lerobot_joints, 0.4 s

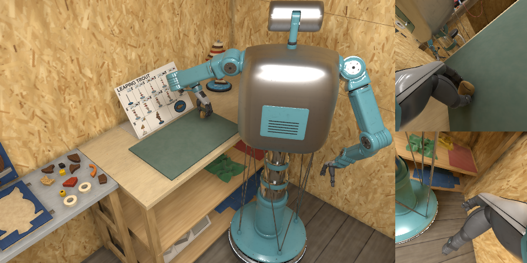R joints -31 28 -17 80 43 -19 -23, 100 -281 638, -28 3 -96, 91 34 -25, 96, tips 15 -12 123, 21 106 124, 4 106 125. L joints 7 66 -26 85 100 -87 -117, 254 431 881, -7 2 -100, 45 89 -1, 25, tips 15 -26 124, 21 -66 125, 4 -66 125. Torso joints 420. Base. Camera -1265 53 1950, 77 21 -61, 23 -97 -5
{"right_j1.pos": -31.0, "right_j2.pos": 27.6, "right_j3.pos": -17.2, "right_j4.pos": 79.9, "right_j5.pos": 42.7, "right_j6.pos": -19.2, "right_j7.pos": -23.2, "right_grip.pos": 100, "right_thumb_x.pos": 15.1, "right_thumb_y.pos": -12.0, "right_thumb_z.pos": 123.1, "right_index_x.pos": 21.2, "right_index_y.pos": 105.6, "right_index_z.pos": 124.2, "right_middle_x.pos": 4.1, "right_middle_y.pos": 106.2, "right_middle_z.pos": 125.3, "left_j1.pos": 6.7, "left_j2.pos": 66.4, "left_j3.pos": -26.0, "left_j4.pos": 84.9, "left_j5.pos": 99.8, "left_j6.pos": -87.3, "left_j7.pos": -117.2, "left_grip.pos": 26, "left_thumb_x.pos": 15.1, "left_thumb_y.pos": -25.7, "left_thumb_z.pos": 124.4, "left_index_x.pos": 21.0, "left_index_y.pos": -66.0, "left_index_z.pos": 125.4, "left_middle_x.pos": 4.1, "left_middle_y.pos": -66.1, "left_middle_z.pos": 125.3, "t1.pos": 419.9, "forward.pos": 0.0, "left.pos": 0.0, "turn_left.pos": 0.0}

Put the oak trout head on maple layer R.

{"right_j1.pos": -31.0, "right_j2.pos": 27.6, "right_j3.pos": -17.2, "right_j4.pos": 79.9, "right_j5.pos": 42.7, "right_j6.pos": -19.2, "right_j7.pos": -23.1, "right_grip.pos": 100, "right_thumb_x.pos": 15.0, "right_thumb_y.pos": -11.9, "right_thumb_z.pos": 123.1, "right_index_x.pos": 21.2, "right_index_y.pos": 105.6, "right_index_z.pos": 124.3, "right_middle_x.pos": 4.0, "right_middle_y.pos": 106.2, "right_middle_z.pos": 125.3, "left_j1.pos": 4.5, "left_j2.pos": 72.4, "left_j3.pos": -22.6, "left_j4.pos": 91.6, "left_j5.pos": 104.8, "left_j6.pos": -88.1, "left_j7.pos": -113.5, "left_grip.pos": 11, "left_thumb_x.pos": 15.2, "left_thumb_y.pos": -32.7, "left_thumb_z.pos": 122.7, "left_index_x.pos": 20.8, "left_index_y.pos": -61.2, "left_index_z.pos": 124.4, "left_middle_x.pos": 4.2, "left_middle_y.pos": -64.2, "left_middle_z.pos": 124.8, "t1.pos": 419.9, "forward.pos": -0.2, "left.pos": 0.1, "turn_left.pos": 0.0}
